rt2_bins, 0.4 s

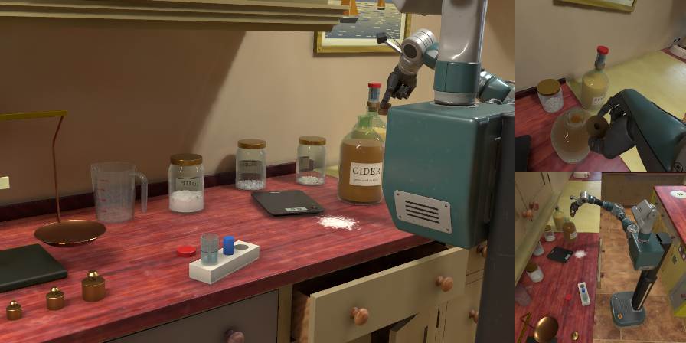R 541 -546 1230, 37 17 -91, 42 -91 0, 24, tips 14 20 124, 16 72 125, 6 45 63, -10 43 56, -22 42 51. Base. Camera -440 976 1452, 68 -69 -24, -71 -71 3

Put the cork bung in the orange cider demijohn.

0 154 129 127 128 128 128 232 129 128 128 128 128 128 128 128 128 128 128 128 128 128 128 128 128 128
